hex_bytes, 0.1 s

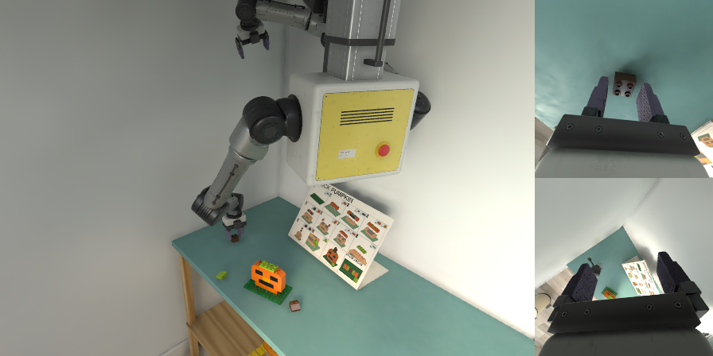R -51 141 1421, 12 85 52, 91 -30 28, 94. L -129 914 1269, 0 100 0, 88 0 47, 46. Base. Camera 947, 1 44 90, 100 -2 0

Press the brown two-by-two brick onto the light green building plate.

8008008008008008000007FE7FD837800800800830800800800
